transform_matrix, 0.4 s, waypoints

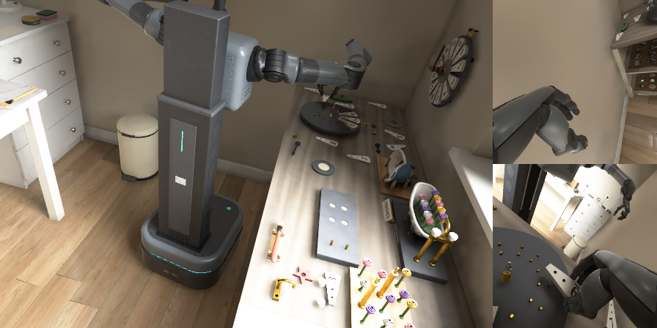R 532 -401 849, 0 0 -100, -18 98 0, 32, tips 17 22 123, 26 71 124, 6 71 124, -14 43 56. L 526 342 951, 1 0 -100, -87 50 -1, 40, tips 17 -18 124, 26 -75 125, 6 -75 125, -13 -40 67. Base. Camera -1096 -501 1530, 77 21 -60, 36 -92 15
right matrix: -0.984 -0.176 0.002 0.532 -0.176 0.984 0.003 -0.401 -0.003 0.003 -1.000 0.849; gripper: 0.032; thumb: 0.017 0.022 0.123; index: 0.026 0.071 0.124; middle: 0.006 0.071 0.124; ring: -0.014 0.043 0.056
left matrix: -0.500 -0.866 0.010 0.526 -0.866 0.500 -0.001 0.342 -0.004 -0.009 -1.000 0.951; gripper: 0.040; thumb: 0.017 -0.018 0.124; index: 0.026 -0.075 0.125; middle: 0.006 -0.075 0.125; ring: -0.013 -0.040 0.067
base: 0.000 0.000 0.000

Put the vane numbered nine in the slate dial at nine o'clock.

right matrix: -0.961 -0.276 -0.007 0.531 -0.276 0.961 -0.009 -0.444 0.009 -0.007 -1.000 0.830; gripper: 0.018; thumb: 0.020 0.047 0.116; index: 0.025 0.058 0.121; middle: 0.006 0.059 0.120; ring: -0.013 0.043 0.056
left matrix: -0.499 -0.866 0.010 0.526 -0.866 0.499 -0.001 0.343 -0.004 -0.009 -1.000 0.952; ring: -0.013 -0.041 0.066
